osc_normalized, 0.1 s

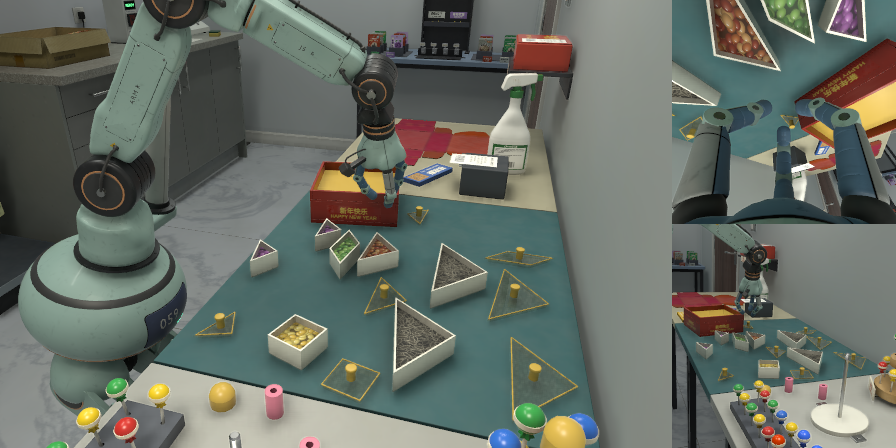R 453 193 122, 4 30 -95, -48 84 25, 32, tips 0 -24 146, 21 12 147, -21 12 147. Base. Camera 653 -774 537, -27 86 -44, 95 30 0

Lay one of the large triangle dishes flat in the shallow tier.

[0.136, -0.118, -0.011, -0.062, 0.048, -0.272, 0.54, 0.000, 0.000, 0.000, 0.000, 0.000, 0.000, 0.000, 0.000, 0.000, 0.000, 0.000, 0.000]
